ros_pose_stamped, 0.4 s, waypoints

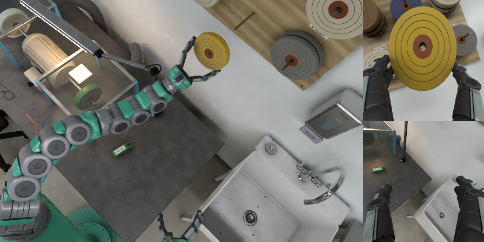R 458 -263 466, 78 38 -50, 60 -68 42, 126, tips 0 -75 146, 12 74 147, -12 74 147. L 904 31 684, 87 -22 43, -6 -93 -36, 116, tips 0 64 148, 12 -73 147, -12 -64 149. Camera 367 -174 1465, 35 13 -93, 64 -76 13
right_pose: {position: {x: 0.4581, y: -0.2630, z: 0.4664}, orientation: {x: 0.767, y: 0.400, z: 0.501, w: 0.015}}
right_gripper: {position: 0.1261}
right_thumb: {thumb_x: 0.0000, thumb_y: -0.0749, thumb_z: 0.1456}
right_index: {index_x: 0.0115, index_y: 0.0736, index_z: 0.1467}
right_middle: {middle_x: -0.0115, middle_y: 0.0736, middle_z: 0.1467}
left_pose: {position: {x: 0.9041, y: 0.0311, z: 0.6840}, orientation: {x: -0.504, y: 0.170, z: -0.844, w: 0.069}}
left_gripper: {position: 0.1162}
left_thumb: {thumb_x: 0.0000, thumb_y: 0.0644, thumb_z: 0.1477}
left_index: {index_x: 0.0115, index_y: -0.0733, index_z: 0.1465}
left_middle: {middle_x: -0.0115, middle_y: -0.0644, middle_z: 0.1486}

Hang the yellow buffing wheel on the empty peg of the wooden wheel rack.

right_pose: {position: {x: 0.4580, y: -0.2631, z: 0.4665}, orientation: {x: 0.767, y: 0.400, z: 0.501, w: 0.014}}
left_pose: {position: {x: 0.9766, y: 0.0237, z: 0.7055}, orientation: {x: -0.504, y: 0.167, z: -0.844, w: 0.071}}
left_gripper: {position: 0.1013}
left_thumb: {thumb_x: 0.0000, thumb_y: 0.0419, thumb_z: 0.1501}
left_index: {index_x: 0.0115, index_y: -0.0609, index_z: 0.1500}
left_middle: {middle_x: -0.0115, middle_y: -0.0450, middle_z: 0.1515}
